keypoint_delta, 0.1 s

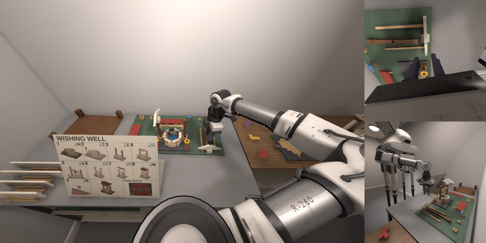R 138 493 403, -6 100 -1, 15 0 -99, 30. Base. Camera 642, 0 70 72, 100 0 0

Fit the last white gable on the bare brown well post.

R511542493517500502502500501 B500500500
